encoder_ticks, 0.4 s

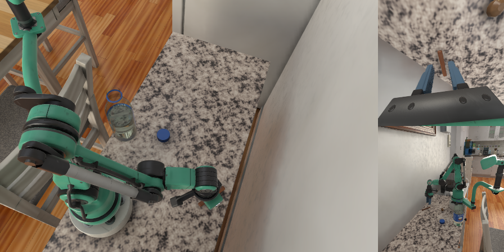R joints 24 6 146 4 84 -35, 237 -91 880, 13 2 -99, -18 98 0, 27. Camera 96 -217 1534, 25 43 -87, 91 -41 6
2323,2119,3706,2098,3000,1653,27

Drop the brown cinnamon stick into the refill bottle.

2318,2267,3860,2098,2999,1655,27
